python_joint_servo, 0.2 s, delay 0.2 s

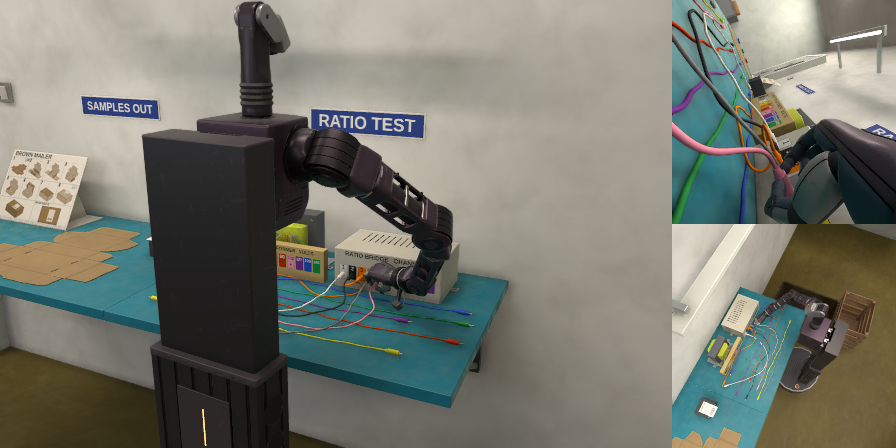R joints 52 31 -107 55 31 43 3, 514 -51 44, 51 49 -70, -5 84 55, 3, tips 15 26 90, 16 46 92, 5 38 53, -9 36 47, -18 35 43. Torso joints 792. Base. Camera -935 -717 724, 84 46 -30, 48 -88 0
arm.servo_j([0.900, 0.533, -1.876, 0.966, 0.533, 0.757, 0.044])
arm.gripper.move(0.003)
arm.move_thumb(0.015, 0.026, 0.090)
arm.move_index(0.016, 0.046, 0.092)
arm.move_middle(0.005, 0.038, 0.053)
arm.move_ring(-0.009, 0.036, 0.047)
arm.move_little(-0.018, 0.035, 0.043)
torso.move(0.792)
base.move(0.000, 0.000, 0.000)

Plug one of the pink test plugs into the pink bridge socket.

arm.servo_j([0.970, 0.559, -1.908, 1.098, 0.500, 0.523, 0.012])
arm.gripper.move(0.000)
arm.move_thumb(0.015, 0.030, 0.089)
arm.move_index(0.017, 0.040, 0.088)
arm.move_little(-0.018, 0.034, 0.043)
